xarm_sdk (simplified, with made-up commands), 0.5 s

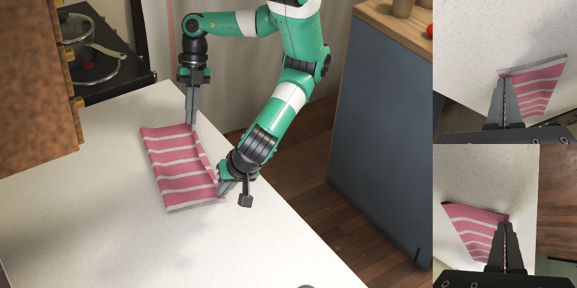R 101 -126 22, 20 42 -89, -98 2 -21, 2. L 93 147 23, 17 -43 -89, 98 -3 20, 1. Base. Camera 338 1029 966, -19 -73 -66, -96 27 -1
right.set_servo_cartesian([100.9, -125.9, 22.3, -166.8, 24.4, -85.5])
right.set_gripper_position(22)
left.set_servo_cartesian([92.5, 147.2, 22.7, 167.1, 24.4, 83.1])
left.set_gripper_position(16)
base.move(0.0, 0.0, 0.0)

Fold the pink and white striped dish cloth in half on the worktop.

right.set_servo_cartesian([97.0, -126.3, 23.8, -166.8, 24.3, -85.5])
right.set_gripper_position(340)
left.set_servo_cartesian([88.6, 147.8, 24.3, 167.1, 24.3, 83.1])
left.set_gripper_position(345)
base.move(-0.1, 0.0, 0.0)
